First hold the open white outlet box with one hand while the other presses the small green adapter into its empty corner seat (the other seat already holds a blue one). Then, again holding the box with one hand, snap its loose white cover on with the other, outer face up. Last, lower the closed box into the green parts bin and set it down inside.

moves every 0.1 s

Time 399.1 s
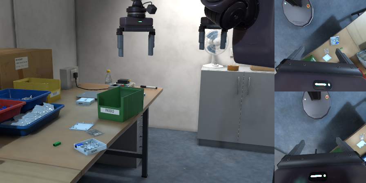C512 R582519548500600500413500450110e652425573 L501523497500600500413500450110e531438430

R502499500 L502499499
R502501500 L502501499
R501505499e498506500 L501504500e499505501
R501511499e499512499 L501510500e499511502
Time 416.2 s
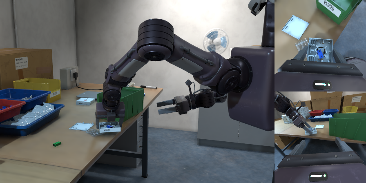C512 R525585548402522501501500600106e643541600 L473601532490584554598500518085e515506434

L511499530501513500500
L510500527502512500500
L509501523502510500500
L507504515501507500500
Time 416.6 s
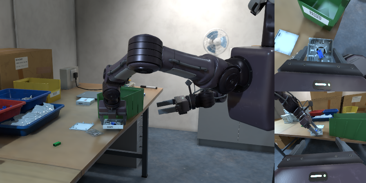C512 R525585548402522501501500600106e643541600 L477602543500582557600500501085e508516439

L504507507
L502508502500501501500
L502506500
L502503500
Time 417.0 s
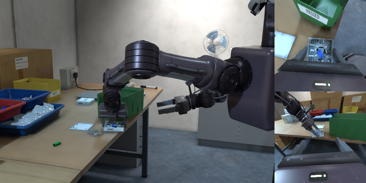C512 R525585547402522501501500600106e643541600 L478605544500583556600500499085e506520440

L501502499
L501500499
hold
hold
hold
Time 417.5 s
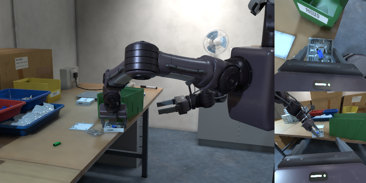C512 R525585548402522501501500600106e643541600 L478606544500583556600500499085e506521440

hold
hold
hold
L501499499500500500515
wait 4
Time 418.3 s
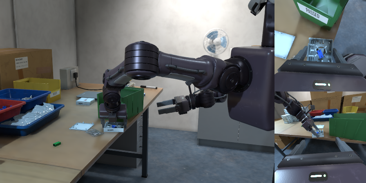C512 R525585548402522501501500600106e643541600 L477606544500583556600500499085e506521440

hold
hold
hold
hold
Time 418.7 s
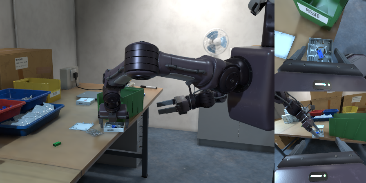C512 R525585548402522501501500600106e643541600 L477606544500583556600500499100e506521440

R500500499 L502496498
R497501499 L502492497500500500460
R492502498 L501485495500502501460
R487504497 L501479493498505501460
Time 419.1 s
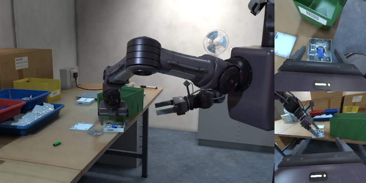C512 R522586547402521501501500600106e641541600 L478601543501583556600501497098e507518439

R481507497 L501476493496510503500
R476509497 L501476495494517504460
R473510496 L501480497492522505460
R472510496 L502485498492524505500
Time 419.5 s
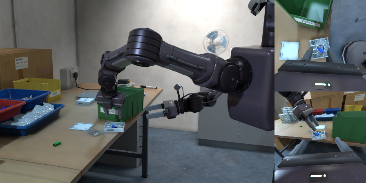C512 R511591545402521501501500600106e633546596 L477592541509588546595506470043e508512443

R473510496 L503490499492526505500
R473510496 L503494499493527504500
R473510496 L503500499494527502500
R473509496 L502506498494527502500
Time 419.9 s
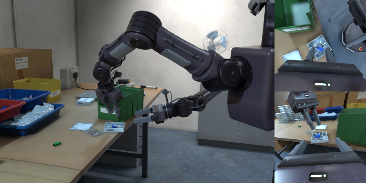C512 R498596544402521501501500600106e624551589 L478591541521593530575505434036e508500457

R476508496 L502510499495527501500
R481507497 L502513499496526500500
R487505498 L501513499497521499500
R492502498 L501511498498514499500
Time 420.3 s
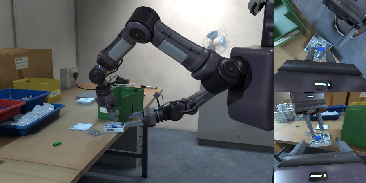C512 R490599543402522501501500600106e618554582 L478597541530594516547500412036e508496474

R496501499 L501506498499507500500
R499499499500499500500
R501499500
hold
L502499500
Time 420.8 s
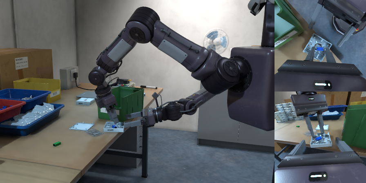C512 R489599543402522500500500600106e617554581 L478599540530594514544499410036e508496477

hold
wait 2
R500501500 L501501500
R497503500 L502504500
R494506500 L502506500
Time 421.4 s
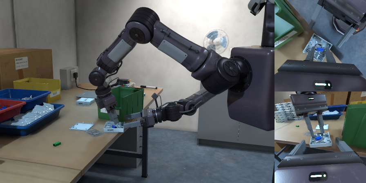C512 R488600543402522501501500600106e617555581 L478600541530594514544499410036e508496477

R491508500 L502508501
R491508499 L503508501
R492507500500501500500 L503506500
R495505499 L502503500
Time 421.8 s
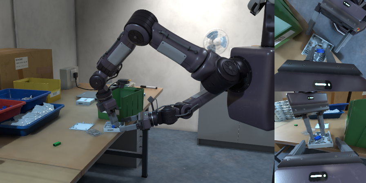C512 R484604543402522501501500600106e614558577 L479603541530594514544499410036e507498478

R498503499 L502502500500500501500
R499501500
hold
hold
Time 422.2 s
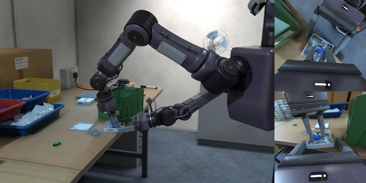C512 R483605543402522501501500600106e613558575 L479604541529595514544500410036e506498478

R502499499500500500475 L501499499500500500483
hold
hold
hold
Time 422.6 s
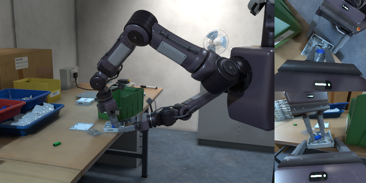C512 R483605543402522501501500600089e613558575 L479604541530595514544499410027e506498478

hold
hold
hold
R501499500500500500493
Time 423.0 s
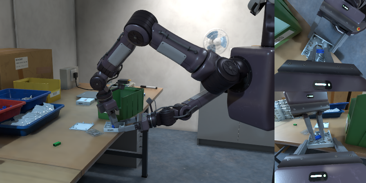C512 R483605543402522501501500600085e613558575 L479604541530595514544499410027e506498478

R501499500500500500504 L502499500500500500490
hold
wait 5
L501496499
L501494499
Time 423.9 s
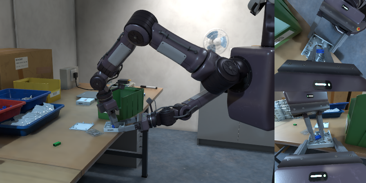C512 R483605543402522501501500600085e613558575 L479604541530594514544499410027e507498478

L501491500500499500500
L500488501501496501500
L498489503502490501500
L497492504502484501500
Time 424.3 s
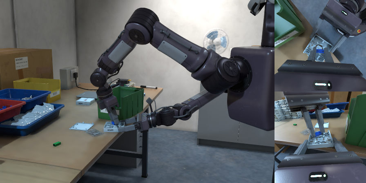C512 R483605543402522501501500600085e613558575 L479600542528594517551501414027e507497475

L496495507503478500500
L495497508504474500500
L493498508505473500500e492520475
L494498509506473499500
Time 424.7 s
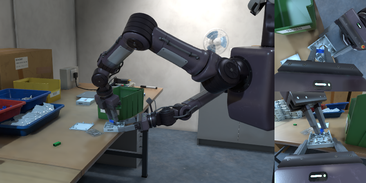C512 R483605543402522501501500600085e613558575 L476599545519593531578505438027e505503464

L494498509507473497500
L494497509507474496500
L494497508508474496500
L494498508508475495500
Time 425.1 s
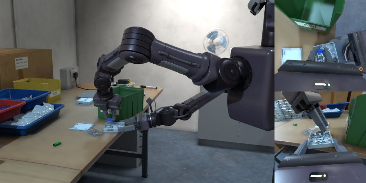C512 R483605543402522501501500600085e613558575 L472598549508588547597505475027e503512453

L495500506507480495500
L497502504505485497500
L499503502503491498500
L500503500
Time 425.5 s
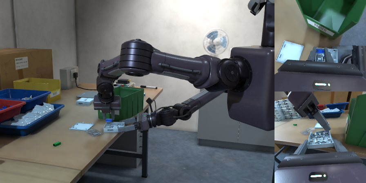C512 R483605543402522501501500600085e613558575 L471599552501584555600500499027e503520448

hold
hold
L502499499
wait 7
L502498498
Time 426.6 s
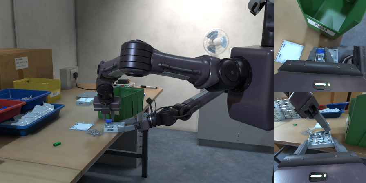C512 R483605543402522501501500600085e613558575 L470600552501584555600500499027e503520448

hold
hold
hold
L501499499
L500500499
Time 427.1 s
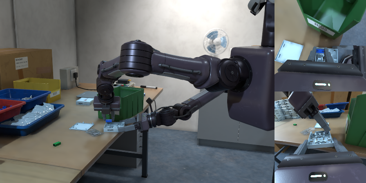C512 R483605543402522501501500600085e613558575 L470600552501584555600500499027e503520448

L500502499
L501503499500500501500
L502503499
L502502499
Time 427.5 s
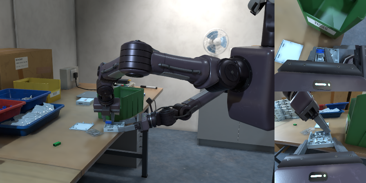C512 R483605543402522501501500600085e613558575 L470602552500584555600500499027e503520448

L501501499
L501501499
hold
L501500499
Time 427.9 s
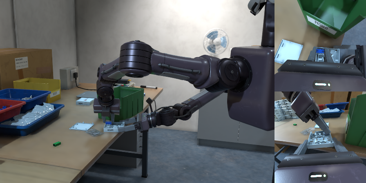C512 R483605543402522501501500600085e613558575 L470603552500584555600501499027e503520448

hold
hold
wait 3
L501499499500499500500
L500499500
